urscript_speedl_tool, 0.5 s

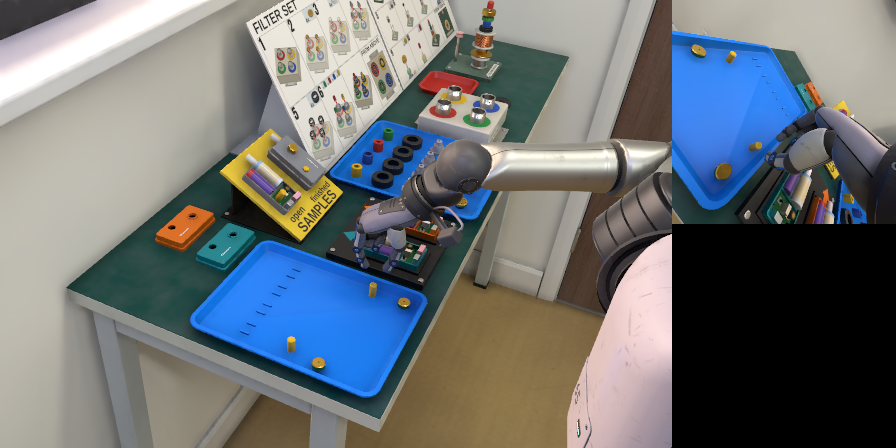R 94 641 767, 0 100 1, -98 0 21, 11, tips 12 22 104, 13 55 106, 5 37 62, -8 34 55. Base. Camera 697, 3 60 80, 100 -6 0

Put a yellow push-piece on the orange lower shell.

speedl(in_tool([0.007, 0.000, 0.001, 0.00, 0.00, -0.02]), a=5)
rq_move(230)
set_thumb([0.000, 0.003, 0.000])
set_index([0.001, -0.001, 0.000])
set_middle([0.000, 0.000, 0.000])
set_ring([0.000, 0.000, 0.000])
set_base([0.000, 0.000, 0.000])
